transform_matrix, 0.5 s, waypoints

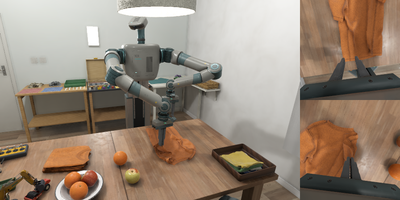R 631 -25 78, 1 -6 -100, 26 -96 6, 3. L 329 159 122, 0 0 -100, 0 -100 0, 40. Base. Camera 1590 -399 712, -91 28 -32, 30 96 0
right matrix: 0.966 0.259 0.014 0.631 0.259 -0.964 -0.060 -0.025 -0.002 0.062 -0.998 0.078; gripper: 0.003
left matrix: 1.000 -0.003 0.004 0.329 -0.003 -1.000 -0.002 0.159 0.004 0.002 -1.000 0.122; gripper: 0.040
base: 0.000 0.000 0.000

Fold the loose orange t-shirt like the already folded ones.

right matrix: 0.961 0.273 0.048 0.620 0.277 -0.948 -0.158 0.013 0.003 0.165 -0.986 0.085; gripper: 0.006
left matrix: 1.000 -0.003 0.005 0.329 -0.003 -1.000 -0.002 0.159 0.005 0.002 -1.000 0.122
